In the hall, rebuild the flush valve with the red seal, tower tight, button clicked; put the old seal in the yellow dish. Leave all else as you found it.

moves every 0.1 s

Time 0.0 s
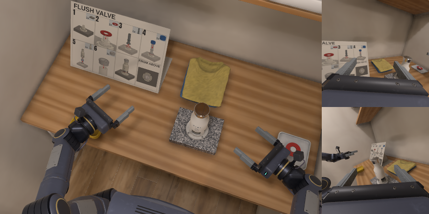C565 R562765347430507571570522567110e570714254 L459761384569507572572498431110e426712278

R500501500 L500501500
R500499500 L500499500
R500494500e500493500 L500494500e500493500
R499487499e500485500 L500487499e500485501
R500480499e500479500 L499480499e500479500
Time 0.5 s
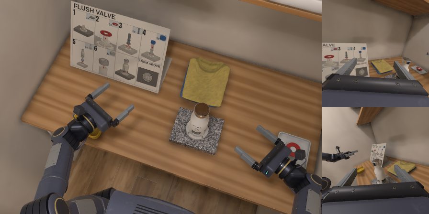C565 R562761347430507571570522567110e570711254 L459757384569507572572498431110e426710278

R500476500e498478498 L499476500e501478497
R500474500e497478497 L500474500e501479496
R499477500e498479499 L500477500e500479498
R500480499e500479500 L500479499e500479500
R500481500e501479501 L500481500e500479501
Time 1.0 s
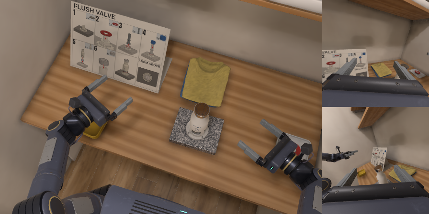C565 R562748347430507571570522567110e569699253 L459744384569507572572498431110e426698277

R501481500e501479500 L500481500e500479501
R499480500e500479500 L500481500e500479501
R500481499e500479500 L500480499e500480500
R499480499e500479500 L500480499e500479500
R500480500e500479500 L499480500e500479500
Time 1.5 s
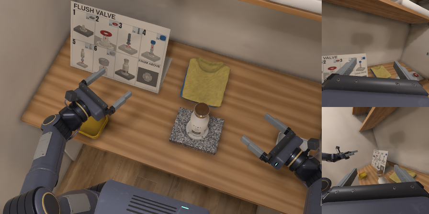C565 R562737347430507571570522567110e569688253 L459733384569507572572498431110e426687277

R500480500e500479500 L499480500e500479501
R500484500e502480502 L500484500e499479503
R500490500e503483503 L500490500e498481505
R500497500
L500500499
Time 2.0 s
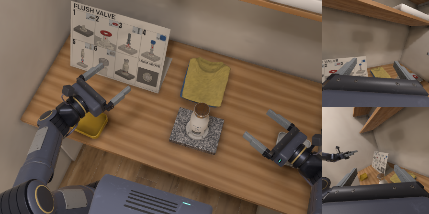C565 R563731347430507571570522567110e570679254 L459727384569507572572498431110e426678279

hold
hold
hold
R496504503498500496500
R492509507495500492493
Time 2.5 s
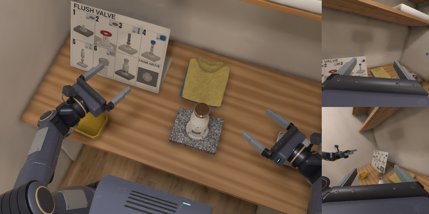C565 R561732348430511571571521567110e570679253 L459727384569507572572498431110e426678278

R487513510492499488500
R486516512491499486490
R485517513491499484500
R485517514491499484486
R485518513490498484500
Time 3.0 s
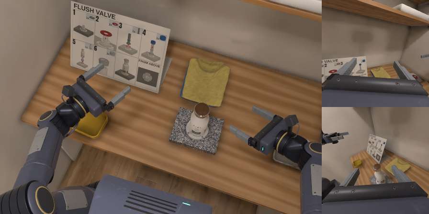C565 R554740355436540565574512566096e569679252 L459727384569507572572498431110e426678278

R485518513490498484500
R486517513490498484500
R486516512490497484495
R486516512490497484500
R486516512490497484500
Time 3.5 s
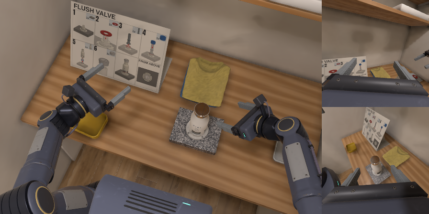C565 R546749362449569551573503568091e572680258 L459727384569507572572498431110e426678278

R486517512489496485500
R486516511489496485497
R487516511489496485500
R487516512489496485500
R487516512489496485500
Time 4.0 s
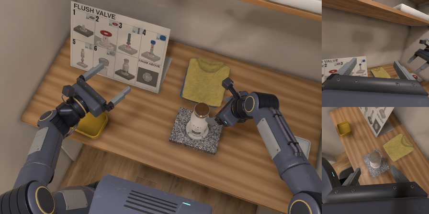C565 R539757369467589532567498574088e573681275 L459727384569507572572498431110e426678278

R487515511489496486500
R487514511489496486500
R488514511489495486500
R487514511489495486500
R487514510488496487500
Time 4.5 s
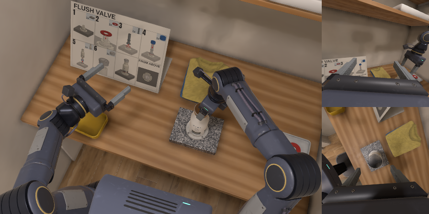C565 R532765375490599510560498580088e564685296 L459727384569507572572498431110e426678278

R489511508490497490500
R492509506492497492500
R496505503
R499502501
R501500499500500500500
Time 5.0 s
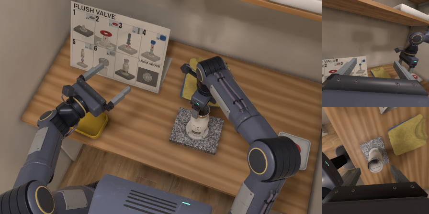C565 R529767378500600500558500582088e557689307 L459727384569507572572498431110e426678278

hold
hold
hold
hold
R500501499
hold
R500501499
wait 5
R500511499
R501523499
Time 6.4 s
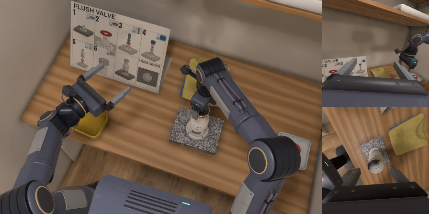C565 R529769377500600500558500582088e557689308 L459727384569507572572498431110e426678278

R501536499e504508511
R501542499
R500542499
R500537500
R500527500
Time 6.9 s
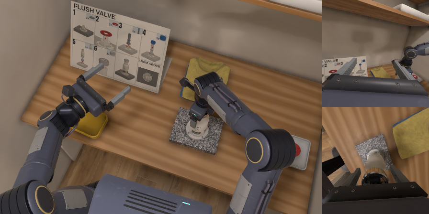C565 R529791377500600499558501582088e557694314 L459727384569507572572498431110e426678278

R500519499
R500509499
hold
hold
R500501499500500500460
R500501499500500500460
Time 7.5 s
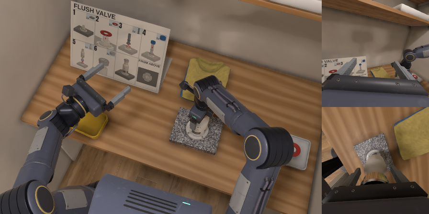C565 R529794377500600500558500582088e557696316 L459727384569507572572498431110e426678278

R500501499500500500460
R500500499500500500460
R500500499500500500460
R500500499500500500490
R500500499500500500490
R500500499500500500490
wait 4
R500500499500490500500
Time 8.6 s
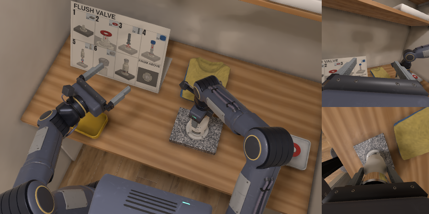C565 R529794377500600500557500582067e557696316 L459727384569507572572498431110e426678278

R500500499500478500500
R500500499500463500500
R500500499500452500500e516508503
R500500499500447500500
R500500499500446500500
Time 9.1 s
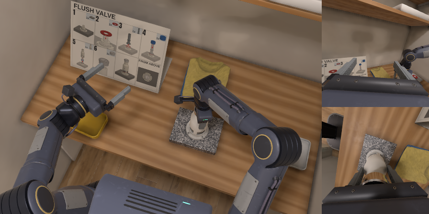C565 R529794377500600500481500598067e563699317 L459727384569507572572498431110e426678278

R500500499500445500500
R500500499500446501500
R500500499500444501500e516511504
R500500499500445500500
R500500499500446500500
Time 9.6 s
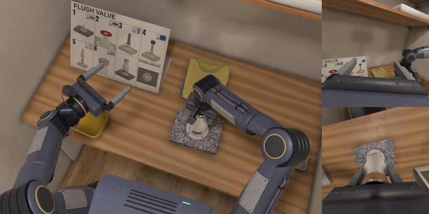C565 R529794377500600500407500537067e570703319 L459727384569507572572498431110e426678278

R500500499500446500500e513511503
R500500499500444500500
R500500499500444500500
R500500499500445500500
R500500499499444500500e512513504
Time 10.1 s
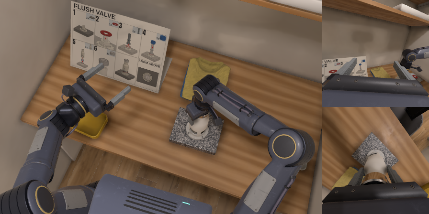C565 R529794377500600500421500439067e576709320 L459727384569507572572498431110e426678278

R500500499499445500500
R500500499500446500500
R500500499500447501500e510513503
R500500499500448500500
R500500499500458500500
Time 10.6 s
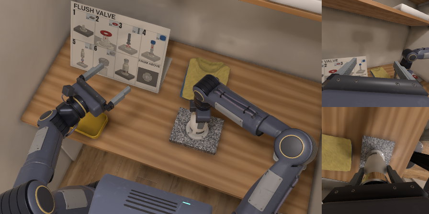C565 R529793377500600500505500400067e581715322 L459727384569507572572498431110e426678278

R500500499500471500511
R500500499500485500500
hold
hold
R500501499500502500500
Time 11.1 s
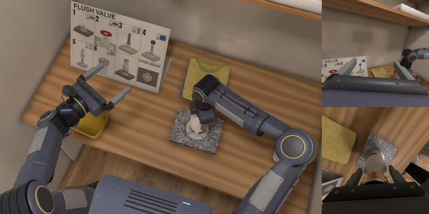C565 R529793377500600500524500403078e582717323 L459727384569507572572498431110e426678278

R500501499500510500500e500501500
R499501499500521500500
R500501500500535500500
R500500500500546500500
R500500499500553500500e493489497
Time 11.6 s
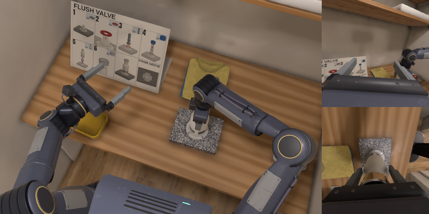C565 R529793377500600500466500406078e580714322 L459727384569507572572498431110e426678278

R500500499500555500500
R501501499500554500500
R500501499500555500500
R500500499500556500500e491490497
R499500500500556500500
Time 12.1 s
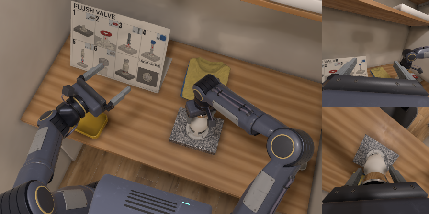C565 R529793377500600500405500470078e575708320 L459727384569507572572498431110e426678278

R500501499500555500500
R500501499501554500500
R500501499500555500500e489490496
R500500500500555500500
R500500500500555500500
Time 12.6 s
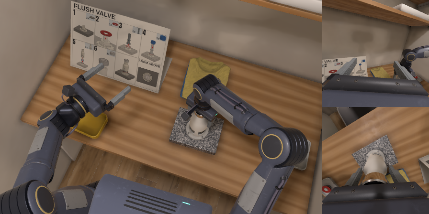C565 R529793377500600499424501566078e568702319 L459727384569507572572498431110e426678278

R500500499500555500500e489491497
R500501499500556500500
R500501499500555500500
R500500499500554500500
R501500499500551499500e487493496
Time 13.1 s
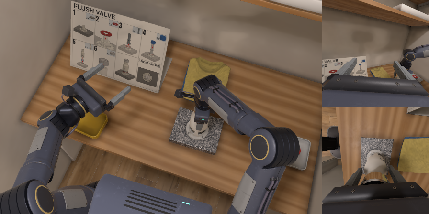C565 R529793377500600499525501597078e561697317 L459727384569507572572498431110e426678278

R500501500500540499500
R500501500501529500500
R500500499501516500500
hold
hold
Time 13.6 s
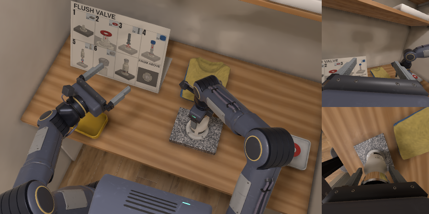C565 R529793377500600500558500582078e557695316 L459727384569507572572498431110e426678278

R500501500500500500460
R500501500500500500460
R500501499500500500460
R500501499500500500460
R500501499500500500490
R500501499500499500490
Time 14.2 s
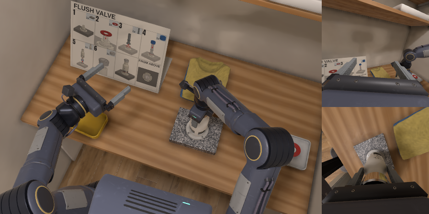C565 R529793377500600500558500582067e557696316 L459727384569507572572498431110e426678278

R500501499500498500490
R500501499500490500500
R500501499500479500500
R500500499500465500500
R500500499500453500500e515508503
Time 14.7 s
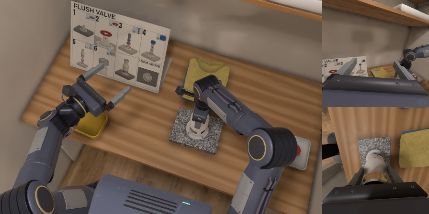C565 R529793377500600500530500595067e559697316 L459727384569507572572498431110e426678278

R500500499500448500500
R500500499500445500500
R500500499500445500500
R500499499500445500500e516510504
R500499499499445500500
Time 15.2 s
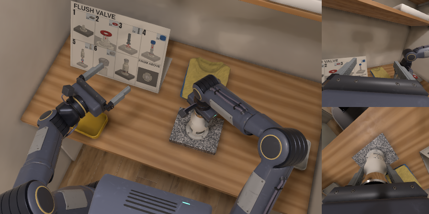C565 R529793377501600500436500577067e567701318 L459727384569507572572498431110e426678278

R500499499499446501500
R500499499499446500500
R500499499500446500500
R500499499500446500500e512511503
R500499499500445500500
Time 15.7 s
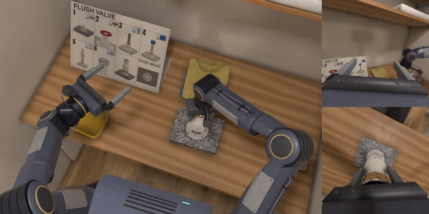C565 R529793377500600500403500476067e574707320 L459727384569507572572498431110e426678278

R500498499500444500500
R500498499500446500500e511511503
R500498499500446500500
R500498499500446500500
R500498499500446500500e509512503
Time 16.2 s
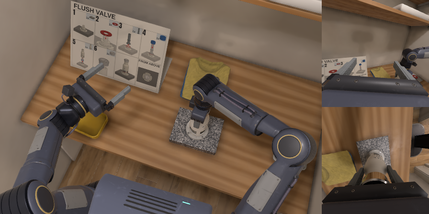C565 R529793377500600500470500405067e579713322 L459727384569507572572498431110e426678278

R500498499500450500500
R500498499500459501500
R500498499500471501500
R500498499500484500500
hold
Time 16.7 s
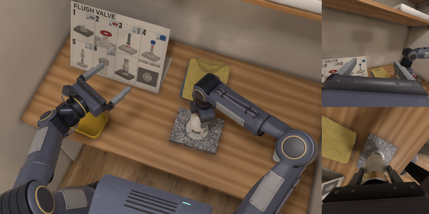C565 R529792377500600500524500403068e582716322 L459727384569507572572498431110e426678278

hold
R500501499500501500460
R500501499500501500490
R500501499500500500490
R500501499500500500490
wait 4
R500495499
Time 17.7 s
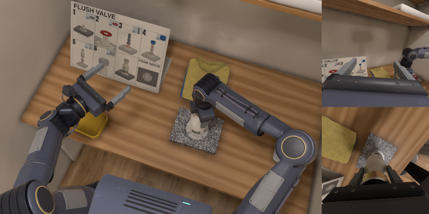C565 R529792377500600500524500403066e582716322 L459727384569507572572498431110e426678278

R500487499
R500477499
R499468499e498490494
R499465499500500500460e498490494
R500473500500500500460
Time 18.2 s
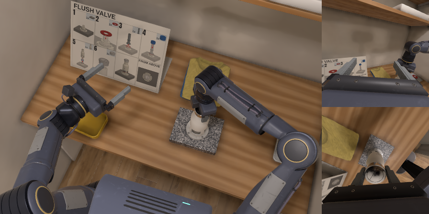C565 R529778377500600500524501403056e582713320 L459727384569507572572498431110e426678278

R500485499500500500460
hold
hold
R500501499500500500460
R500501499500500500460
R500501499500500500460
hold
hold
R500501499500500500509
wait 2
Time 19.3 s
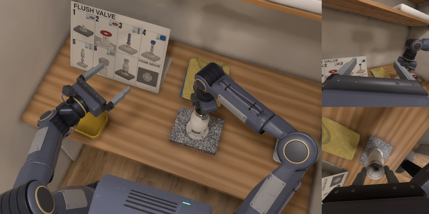C565 R529776377500600500524500403053e581711319 L459727384569507572572498431110e426678278

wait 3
R500500499
R500499499
R500499499500500500509
hold
hold
R500499499500500500526
hold
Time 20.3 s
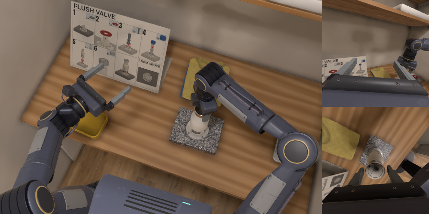C565 R529776377500600500524500403075e581711319 L459727384569507572572498431110e426678278

hold
hold
R500506499500502500500
R500517499500507500500
R501527500500511500500
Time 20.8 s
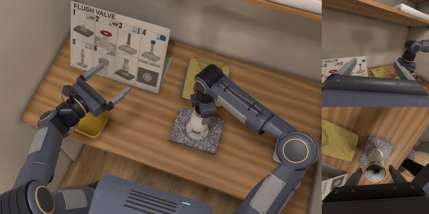C565 R529779377500600500520500402080e581712319 L459727384569507572572498431110e426678278

R501533500500513500500
R500530499500510500500
R500525499500506500500
R500515499
R500507499
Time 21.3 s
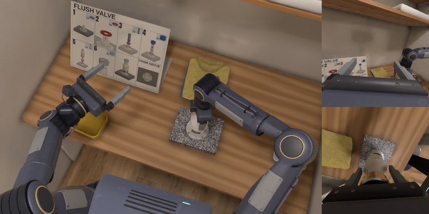C565 R529793377500600500505500400080e581715322 L459727384569507572572498431110e426678278

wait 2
R500500499500500500460
R500500499500500500460
R500501500500500500460
R500501500
R500501499500500500460
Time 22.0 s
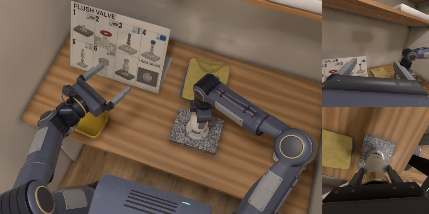C565 R529793377500600500505500400068e581715322 L459727384569507572572498431110e426678278

R500500499500500500490
R500500499500499500490
R500500499500498500490
R500500499500496500500
R500500499500495500500
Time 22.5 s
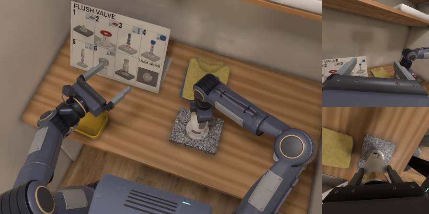C565 R529793377500600500508500400067e581716322 L459727384569507572572498431110e426678278

R500499499500494500500e504504500
R500499499500493500500
R500499499500493500500
R500499499500494500500
R500500499500495500500
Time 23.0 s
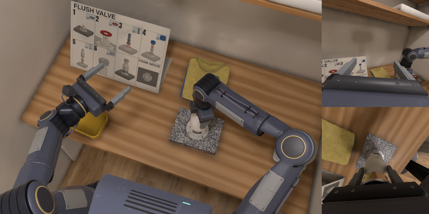C565 R529792377500600500520500402067e582717323 L459727384569507572572498431110e426678278

R500500500500495500500
hold
hold
hold
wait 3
R500493499
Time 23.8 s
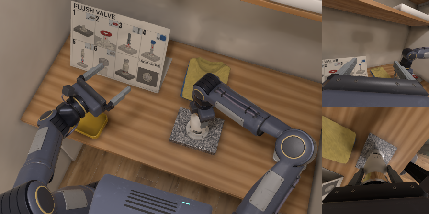C565 R529792377500600499524499403067e582717323 L459727384569507572572498431110e426678278

R500486499
R500480499
R500476499
R500469499
R500461500500501500500
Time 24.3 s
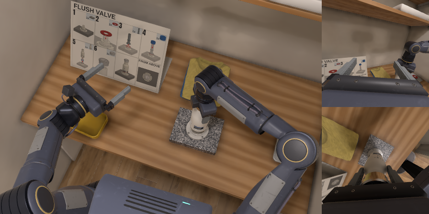C565 R529778377500600500524500403067e581712320 L459727384569507572572498431110e426678278

R500458499500508500500e495486492
R500458499500517500500
R501458500500529500500
R501458499500539500500
R505461494500544499500
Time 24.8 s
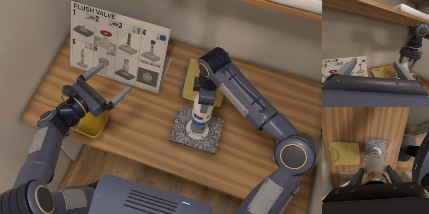C565 R529758377500600500484500401067e576703315 L459727384569507572572498431110e426678278

R511466487500545499500e497481480
R520480479500546500500
R527495472500546500500
R530505469500546500500
R529510469500545500500
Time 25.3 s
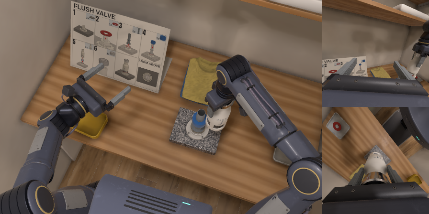C565 R540749366500600500415500447067e579692298 L459727384569507572572498431110e426678278

R529513470500546500500
R528515470499546500500
R527518471499545500500
R527520472500545500500e499491467
R526520473500545500500e498492470
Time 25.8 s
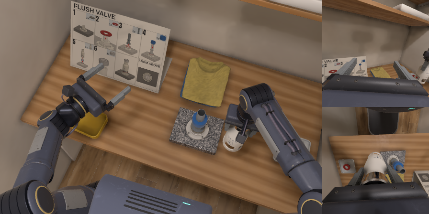C565 R557759349500600500407500536067e579685278 L459727384569507572572498431110e426678278

R526521473500545500500e495493472
R526521473500545500500
R525521473500544500500
R526521472500546500500
R526522473500546500500
